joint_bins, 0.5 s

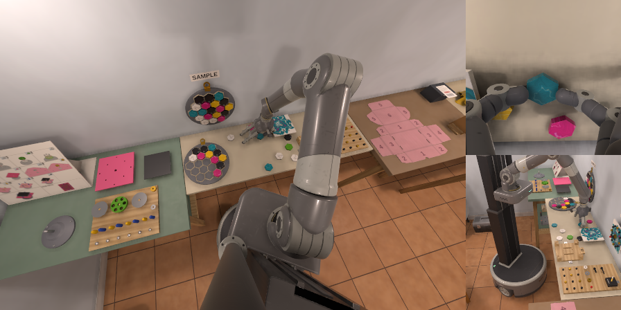R joints -8 54 14 98 -29 35 -95, 583 186 14, -1 2 -100, -51 86 2, 36, tips 0 -32 158, 30 117 163, 0 27 160, -30 118 162. Torso joints 830. Base. Head 19 64. Camera -1 177 878, 41 14 -90, 32 -95 0

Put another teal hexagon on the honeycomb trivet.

118 113 130 143 130 128 141 35 128 129 128 128 129 128 128 128 128 128 125 130 128 128 128 128 128 128
